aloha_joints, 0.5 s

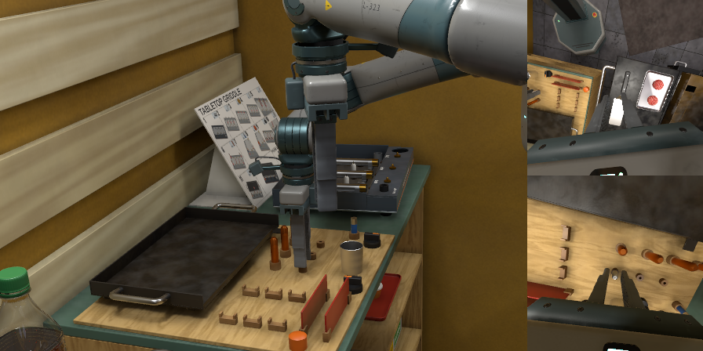R joints 68 34 -84 108 -109 89 91, 549 -137 900, 0 0 -100, -31 -95 0, 28. L joints 113 56 -98 110 106 -97 54, 542 330 1199, 0 0 -100, 0 100 0, 28. Torso joints 796. Base. Camera 629 1234 1528, -1 -95 -31, -100 3 -6
[1.978, 0.984, -1.704, 1.922, 1.847, -1.688, 0.939, 0.22, 1.193, 0.590, -1.472, 1.882, -1.904, 1.558, 1.591, 0.22, 0.796, 0.000, 0.000, 0.000]

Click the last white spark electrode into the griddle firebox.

[1.978, 0.984, -1.704, 1.922, 1.847, -1.688, 0.939, 0.22, 1.193, 0.591, -1.473, 1.889, -1.913, 1.558, 1.598, 0.00, 0.796, 0.000, 0.000, 0.000]
